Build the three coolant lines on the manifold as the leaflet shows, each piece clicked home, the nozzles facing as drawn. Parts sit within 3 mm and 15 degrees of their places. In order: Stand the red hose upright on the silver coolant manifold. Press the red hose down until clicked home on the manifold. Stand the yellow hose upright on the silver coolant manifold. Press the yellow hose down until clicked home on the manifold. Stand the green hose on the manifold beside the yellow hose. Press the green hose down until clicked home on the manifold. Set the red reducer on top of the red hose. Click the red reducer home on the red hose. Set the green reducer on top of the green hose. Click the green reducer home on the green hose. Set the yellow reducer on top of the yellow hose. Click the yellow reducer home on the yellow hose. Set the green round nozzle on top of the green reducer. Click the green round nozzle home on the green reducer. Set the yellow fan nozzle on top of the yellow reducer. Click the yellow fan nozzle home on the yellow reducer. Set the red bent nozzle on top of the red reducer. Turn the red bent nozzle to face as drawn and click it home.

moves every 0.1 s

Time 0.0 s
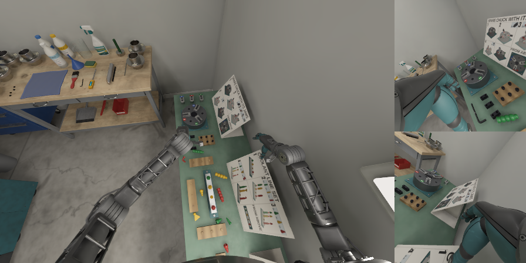C564 R591679314500600501486499599096t515488623i521606624m504606625r487607622e615632201 L487674326501600500514500401096t515512623i521394624m504394625r487393622e425635236 E492564

hold
Lm500502500
Li498500500m500519499r500511501
Li496500500m500544485r500542494
Li495500500m502556462r502564467
Lm502543456r503553448
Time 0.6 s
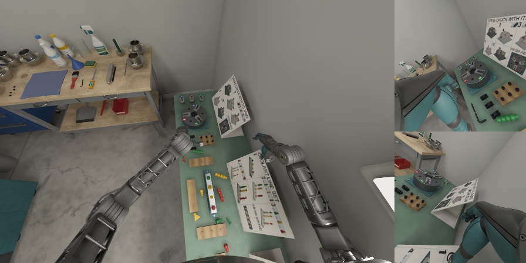C564 R591679314500600501486500599096t515488623i521606624m504606625r487607622e615632201 L487674326501600500514500401077t515512623i517395624m505446601r488448604e425635236 E492564

Li498500500m502519468r503526454
Lm501505486r501503475
Lm500501493r500500491
Lm500500495r500499496
Rm500498500
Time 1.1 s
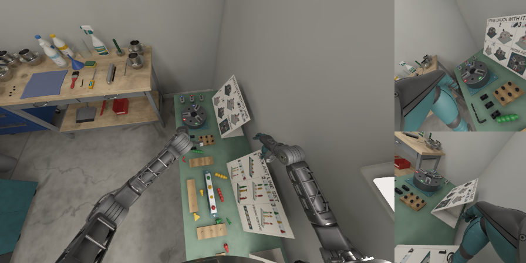C564 R591679314500600501486500599096t515488623i521606624m504606625r487607622e615632201 L487674326501600501514500401072t515512623i516395624m506457575r490460566e425635236 E492564

Ri498500500m500481499r500489501
Ri496500500m500456485r500458494
Ri495500500m502444462r502436467
Rm502457456r503448447
Ri498500500m502481467r502476456
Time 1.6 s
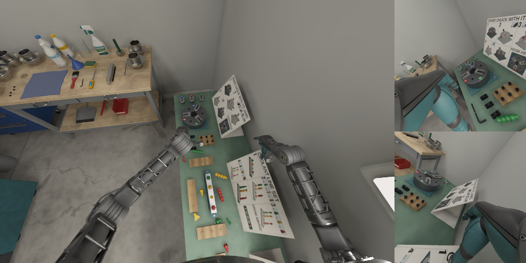C564 R591679314500600501486500599072t515488623i516604624m506545586r490540582e615632201 L487674326501600500514500401072t515512623i516395624m506456574r490460566e425635236 E492564

Rr501496478
Rm500499494r500499493
Rt500501500i499499500m500500496r500500495 Lt500499500i500501500
R493499494500498501500t500512501i499489501 L496500493500501500500t500488501i499511501
R483498485499495502500t500512501 L489500482500503499500
